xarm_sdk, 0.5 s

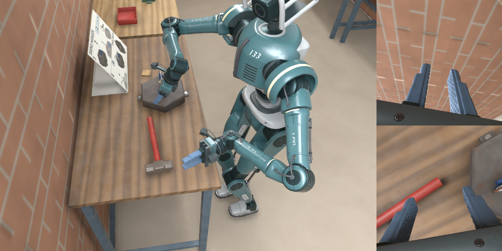R 459 -135 171, 43 -22 -87, -46 -89 0, 64. L 460 263 188, 97 23 0, -1 5 -100, 26. Base. Camera 668 894 1138, -22 -63 -75, -95 33 0
right.set_servo_cartesian([459.3, -135.1, 171.2, -179.9, -29.2, -27.7])
right.set_gripper_position(492)
left.set_servo_cartesian([460.3, 263.2, 187.5, -89.9, 2.8, -76.5])
left.set_gripper_position(199)
base.move(0.0, 0.0, 0.0)

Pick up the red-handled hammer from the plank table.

right.set_servo_cartesian([458.9, -135.2, 171.6, -179.8, -29.2, -27.7])
left.set_servo_cartesian([459.9, 262.8, 187.8, -89.8, 2.8, -76.4])
base.move(25.1, 65.2, 15.6)
